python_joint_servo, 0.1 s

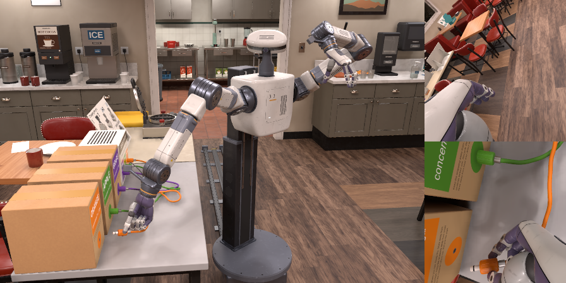R joints -54 126 -49 73 10 15 -16, 247 -862 69, 30 -81 -51, -49 33 -81, 5, tips 8 32 123, 19 59 126, 6 45 63, -10 43 56, -22 42 51. L joints 134 30 -80 112 -79 100 -96, 397 51 473, 0 0 -100, -100 0 0, 96, tips 15 12 123, 21 -106 124, 4 -106 125, -13 -107 122, -28 -104 102. Torso joints 675. Base. Camera 1227 -1285 739, -73 59 -33, 63 78 0
right.servo_j([-0.938, 2.205, -0.858, 1.281, 0.176, 0.270, -0.277])
right.gripper.move(0.005)
right.move_thumb(0.008, 0.032, 0.123)
right.move_index(0.019, 0.059, 0.126)
right.move_middle(0.006, 0.045, 0.063)
right.move_ring(-0.010, 0.043, 0.056)
right.move_little(-0.022, 0.042, 0.051)
left.servo_j([2.338, 0.521, -1.394, 1.963, -1.381, 1.747, -1.673])
left.gripper.move(0.096)
left.move_thumb(0.015, 0.012, 0.123)
left.move_index(0.021, -0.106, 0.124)
left.move_middle(0.004, -0.106, 0.125)
left.move_ring(-0.013, -0.107, 0.122)
left.move_little(-0.028, -0.104, 0.102)
torso.move(0.675)
base.move(0.000, 0.000, 0.000)

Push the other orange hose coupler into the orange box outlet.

right.servo_j([-0.973, 2.108, -0.799, 1.163, 0.146, 0.285, -0.315])
right.gripper.move(0.000)
right.move_thumb(0.018, 0.055, 0.115)
right.move_index(0.020, 0.035, 0.115)
right.move_ring(-0.011, 0.042, 0.056)
left.servo_j([2.338, 0.524, -1.393, 1.964, -1.380, 1.748, -1.674])
